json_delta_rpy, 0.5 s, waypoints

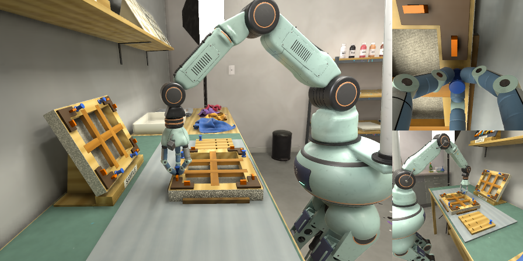R 526 132 74, 0 0 -100, 87 -50 0, 9, tips 0 -13 146, 11 6 147, -10 6 147. Base. Camera 417 848 398, 5 -97 -26, -100 -5 -4

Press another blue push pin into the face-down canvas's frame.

{"arm": {"position": {"x": -1.3, "y": -0.4, "z": -18.5}, "grip": 0.00, "thumb": {"thumb_x": 0.0, "thumb_y": 2.6, "thumb_z": -1.1}, "index": {"index_x": -3.0, "index_y": -2.0, "index_z": -1.3}, "middle": {"middle_x": 3.1, "middle_y": -2.1, "middle_z": -1.4}}, "base": {"forward": -0.1, "left": -0.1, "turn_left": 0.0}}
